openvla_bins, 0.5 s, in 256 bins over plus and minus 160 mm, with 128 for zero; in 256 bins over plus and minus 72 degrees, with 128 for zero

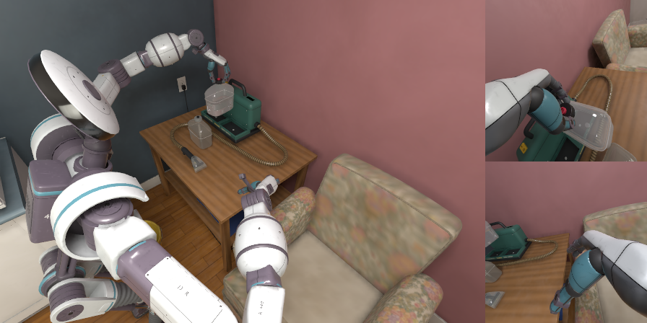R 56 102 1083, -37 10 92, 86 -34 38, 119, tips 22 -14 152, 30 130 153, 6 131 154. L -135 -472 1457, -1 75 66, -100 4 -7, 35, tips 23 -28 153, 30 -82 154, 6 -86 154. Base. Camera 1797, 0 -73 -68

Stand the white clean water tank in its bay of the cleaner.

128 128 128 128 128 128 255 128 128 128 128 128 128 128 128 128 104 105 210 129 94 96 43 128 128 128 128 128 128 128 128 128 128 128 128
